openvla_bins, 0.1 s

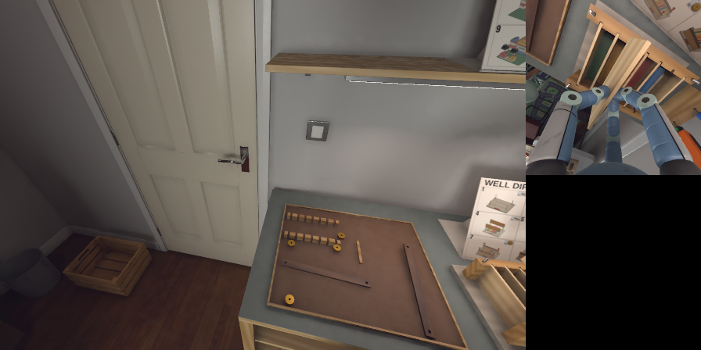R 766 238 512, -6 79 60, 99 14 -8, 3, tips 0 -14 147, 5 3 146, -6 3 146. Base. Camera 1574, 0 -80 -60

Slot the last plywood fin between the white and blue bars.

128 128 128 128 128 128 0 128 128 128 128 128 128 128 128 128 129 115 128
